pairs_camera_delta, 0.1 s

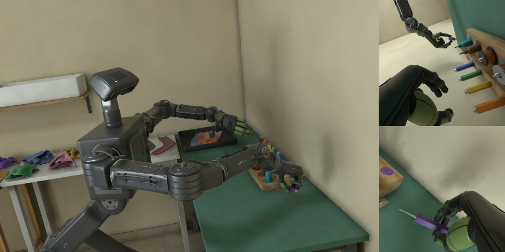R 368 223 1144, 27 89 36, 91 -36 21, 13, tips 15 33 124, 24 61 125, 6 62 125, -10 42 56, -22 41 51. L 285 27 1493, 96 25 -8, 14 -22 97, 29, tips 15 -25 125, 24 -69 126, 7 -69 125, -10 -40 66, -21 -39 60. Base. Camera 663, -12 -95 -29

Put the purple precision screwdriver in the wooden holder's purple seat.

R: position x=+0 y=-18 z=+0 rotation rx=-5.7 ry=-2.6 rz=-6.4 grip=-13 thumb thumb_x=+1 thumb_y=+13 thumb_z=-4 index index_x=-1 index_y=-7 index_z=-2 middle middle_x=+0 middle_y=-7 middle_z=-3 ring ring_x=+0 ring_y=+0 ring_z=+0 little little_x=+0 little_y=+0 little_z=+0 | L: position x=+0 y=+0 z=+0 grip=+1 thumb thumb_x=+0 thumb_y=+0 thumb_z=+0 index index_x=+0 index_y=+0 index_z=+0 middle middle_x=+0 middle_y=+0 middle_z=+0 ring ring_x=+0 ring_y=+0 ring_z=+0 little little_x=+0 little_y=+0 little_z=+0 | base forward=+0 left=+0 turn_left=+0.0
